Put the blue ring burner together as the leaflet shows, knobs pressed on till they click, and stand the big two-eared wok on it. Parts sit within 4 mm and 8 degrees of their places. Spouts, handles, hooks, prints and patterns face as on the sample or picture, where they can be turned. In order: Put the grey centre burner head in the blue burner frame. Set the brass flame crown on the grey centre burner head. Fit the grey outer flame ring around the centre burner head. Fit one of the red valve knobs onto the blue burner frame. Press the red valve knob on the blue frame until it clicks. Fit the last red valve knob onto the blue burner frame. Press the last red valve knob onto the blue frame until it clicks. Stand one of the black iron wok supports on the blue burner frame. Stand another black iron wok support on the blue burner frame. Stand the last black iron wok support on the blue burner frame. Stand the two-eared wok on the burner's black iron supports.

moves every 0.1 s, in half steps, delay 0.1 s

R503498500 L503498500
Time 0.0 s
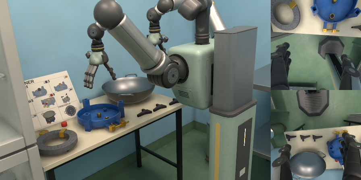C519 R523584608501600499424500435126t500425645i523574647m500574647r477574647e593505642 L453593564501600500576499565126t500576645i523426647m500426647r477426647e477513491

R503496500 L503494500
R504486499e498488501 L503486500e498488501
R504474499e498474501 L504474499e498474501
R503462498e498462501 L504462499e498462501
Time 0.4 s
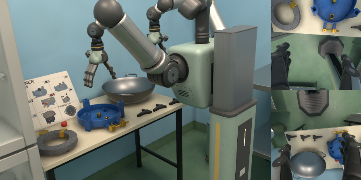C519 R523582608501600499424500435126t500425645i523574647m500574647r477574647e593504642 L453591564501600500576499565126t500576645i523426647m500426647r477426647e477512491

R503454500e499458498 L503452498e501456502
R503444500e501454494 L502444499e505452504
R503450500e500456497 L503448500e502454503
R503458498e499458498 L503456500e498458504
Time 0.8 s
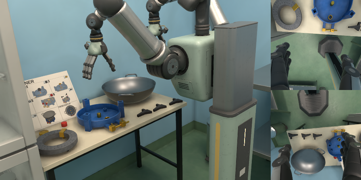C519 R523571608501600499424500435126t500425645i523574647m500574647r477574647e594495641 L453580564501600500576499565126t500576645i523426647m500426647r477426647e478503491

R503460500e497460500 L503460500e497460502
R503458500e498460501 L503458500e500458503
R504458499e498460501 L504456499e500458503
R504456499e500458500 L504456499e498458501
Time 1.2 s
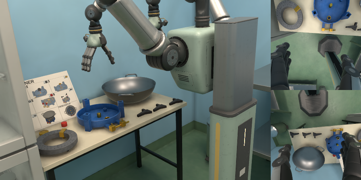C519 R523562608501600499424500435126t500425645i523574647m500574647r477574647e594486641 L453571564501600500576499565126t500576645i523426647m500426647r477426647e478493491

R504458499e498458501 L503458500e497458502
R503458500e497458500 L503456500e497458502
R503456500e497458500 L503456500e500458503
R502458499e497460500 L504458499e500458503
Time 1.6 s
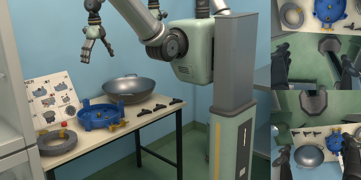C519 R523553608501600499424500435126t500425645i523574647m500574647r477574647e594477641 L453562564501600500576499565126t500576645i523426647m500426647r477426647e478484491

R503460498e498460501 L503458498e498460501
R504460499e498460501 L503458498e497460502
R504466499e498462504 L503466500e494462502
R503476500e495470506 L503476500e492470503
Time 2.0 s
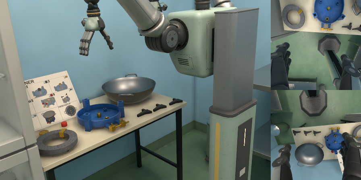C519 R523545608501600499424500435126t500425645i523574647m500574647r477574647e594468641 L453553564501600500576499565126t500576645i523426647m500426647r477426647e478475491

hold
hold
hold
hold
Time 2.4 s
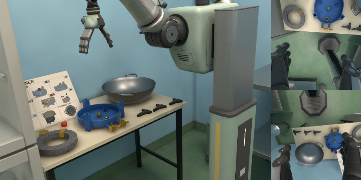C519 R523543608501600499424500435126t500425645i523574647m500574647r477574647e593464642 L453552564501600500576499565126t500576645i523426647m500426647r477426647e477472491

hold
hold
L502498499500498500500
L498500497503494500500
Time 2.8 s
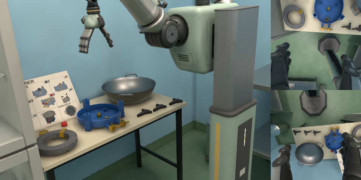C519 R523543608501600499424500435126t500425645i523574647m500574647r477574647e593464642 L453552564501600500576499565126t500576645i523426647m500426647r477426647e477472491

L493500490504488499500
L486502485506482498500
L481506482509476498500e496516475
L477508480510470497500e499522468
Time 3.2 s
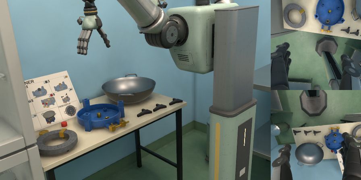C519 R523543608501600499424500435126t500425645i523574647m500574647r477574647e593464642 L450553562502600504569495573126t500576645i523426647m500426647r477426647e476474487

L475512476512466496500e492532463
L472520473512462493500e489540458
L470526473513456490500e487546457
L471534474513452488500e485556456
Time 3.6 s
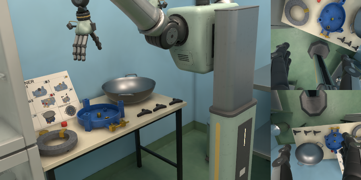C519 R523543608501600499424500435126t500425645i523574647m500574647r477574647e593464642 L444556556504599514546486588126t500576645i523426647m500426647r477426647e475481479

L473542478513452488500e482562456
L478550481512450483500e480568460
L483560488512448479500e476578465
L488568497510450477500e472584473
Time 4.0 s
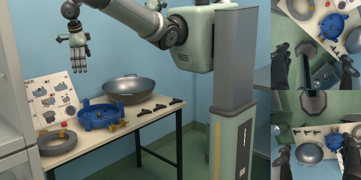C519 R523543608501600499424500435126t500425645i523574647m500574647r477574647e593464642 L437567552509596527507473596126t500576645i523426647m500426647r477426647e471495469

L493574508508452474500e468588481
L502580519507452472500e467590493
L511584532503456470500e462594503
L520584543500460470500e460588517
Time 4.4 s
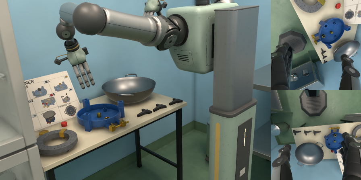C519 R523543608501600499424500435126t500425645i523574647m500574647r477574647e593464642 L436584554517591537466470589126t500576645i523426647m500426647r477426647e465514464

L528586554496462471500e457588530
L535582563491464472500e454584545
L542576569490470473500e457576553
L549572571486474475500e457566563
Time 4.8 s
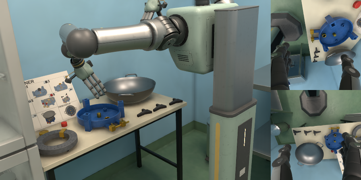C519 R523543608501600499424500435126t500425645i523574647m500574647r477574647e594464642 L442603566527588539437485576126t500576645i523426647m500426647r477426647e456533471

L553564573483476480500e457550573
L551556571480478487500e459538581
L551552564478482491500e462528586
L551548557476484495500e468518587
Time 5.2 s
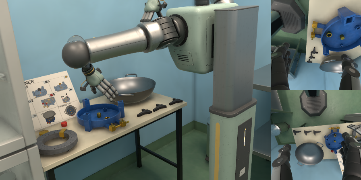C519 R523543608501600499424500435126t500425645i523574647m500574647r477574647e593464642 L452618582533589532424505565126t500576645i523426647m500426647r477426647e447545486

L543540550477484500500e472506586
L535536543476484505500e476498588
L525530536477486510500e481488584
L517526530480488513500e486482578
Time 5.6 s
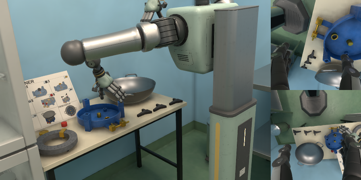C519 R523543608501600499424500435126t500425645i523574647m500574647r477574647e593464642 L461628593530593520417515553126t500576645i523426647m500426647r477426647e440547505

L510520523481488514500e491478574
L503516518483488518500e493472573
L495512514486488518500e495470564
L490508510489488518500e498472554
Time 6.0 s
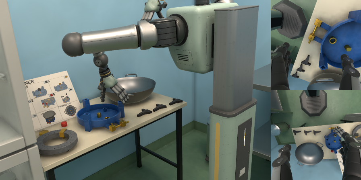C519 R523543608501600499424500435126t500425645i523574647m500574647r477574647e593464642 L461633597518598508411513544126t500576645i523426647m500426647r477426647e438542521

L488504507490490517500e502472546
L486502505492492516500e504474542
L485500504494492515500e504478535
L488498504495494514500e502486526
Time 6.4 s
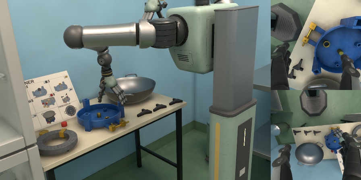C519 R523543608501600499424500435126t500425645i523574647m500574647r477574647e593464642 L458634599506600502407504536126t500576645i523426647m500426647r477426647e438536531

L493498500496496508500e503490520
L497498500498498504500
hold
hold
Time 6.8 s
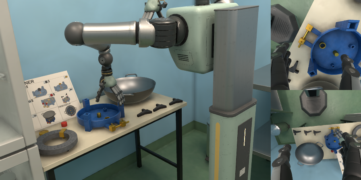C519 R523543608501600499424500435126t500425645i523574647m500574647r477574647e593464642 L456634599500600500406500534126t500576645i523426647m500426647r477426647e439533535

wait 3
L504496499
L506496501
L504496499
hold
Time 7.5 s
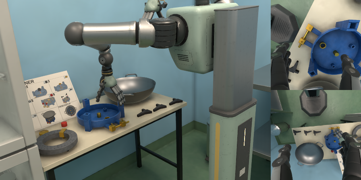C519 R523543608501600499424500435126t500425645i523574647m500574647r477574647e593464642 L456634599500600500406500534126t500576645i523426647m500426647r477426647e439533535

hold
L503498500
B502503500
B508511501
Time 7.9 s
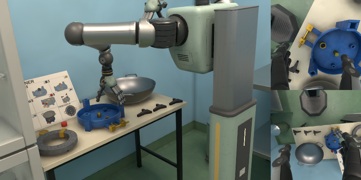C519 R523543608501600499424500435126t500425645i523574647m500574647r477574647e593464642 L456634599500600500406500534126t500576645i523426647m500426647r477426647e439533535

B517524501
B525535502
B530543503
B531545503
